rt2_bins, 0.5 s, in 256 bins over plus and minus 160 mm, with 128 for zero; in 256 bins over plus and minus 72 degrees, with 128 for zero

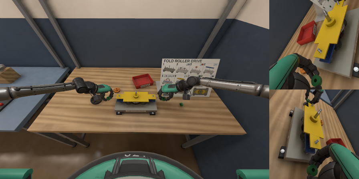R 453 -201 100, -1 1 -100, 45 89 0, 19, tips 13 29 124, 24 63 126, 6 64 125, -11 43 56, -22 42 51. L 458 183 101, 1 2 -100, -74 68 1, 21, tips 15 -28 124, 23 -64 125, 7 -63 126, -10 -42 56, -22 -42 51. Base. Head 0 47. Camera 90 0 605, 66 0 -75, 0 -100 0

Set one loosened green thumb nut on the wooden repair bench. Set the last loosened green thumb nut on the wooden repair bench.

0 126 116 78 128 128 100 243 128 128 128 128 128 128 128 128 128 128 128 128 128 128 128 127 141 77 128 128 124 242 128 125 127 128 130 128 127 129 128 128 128 128 128 128 128 128 128 128 128 128
